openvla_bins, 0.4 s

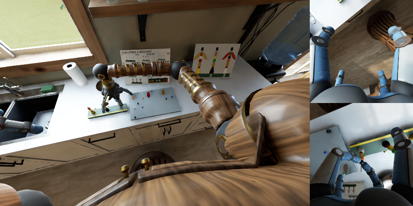R -272 -5 771, 0 55 84, -67 -62 41, 10, tips 0 -15 162, 116 0 177, 0 14 162, -117 0 177. L -411 109 243, 0 54 84, 90 -37 24, 195, tips 0 110 179, 110 0 179, 0 -110 179, -110 0 179. Base. Camera 749, 0 -54 -84

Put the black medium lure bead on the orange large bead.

128 128 129 128 128 128 9 128 126 129 128 128 128 128 130 129 128 128 128 128 128 128 128 128 128 255 128 128 128 128 128 128 128 128 128 128 128 128 128 128 128
